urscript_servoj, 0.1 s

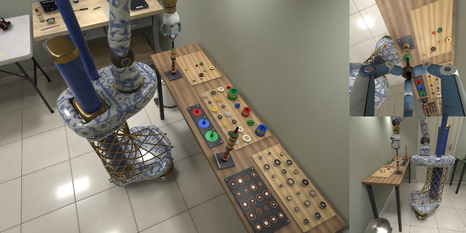R joints 12 7 27 121 -8 53 84, 407 65 1062, 2 -5 -100, 43 -90 6, 25, tips 0 -19 131, 18 10 132, -18 12 132. Torso joints 588. Base. Camera -250 -774 1760, 37 46 -81, 78 -63 -1
servoj([0.2076, 0.1145, 0.4627, 2.1165, -0.1359, 0.9227, 1.4593])
rq_move(210)
set_thumb([0.000, -0.019, 0.131])
set_index([0.018, 0.010, 0.132])
set_middle([-0.018, 0.012, 0.132])
set_torso([0.588])
set_base([0.000, 0.000, 0.0000])

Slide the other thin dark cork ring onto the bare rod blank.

servoj([0.1367, 0.1240, 0.4758, 2.1550, -0.2655, 0.8821, 1.6308])
rq_move(234)
set_index([0.015, 0.008, 0.130])
set_middle([-0.015, 0.008, 0.130])
set_base([0.000, 0.000, 0.0006])
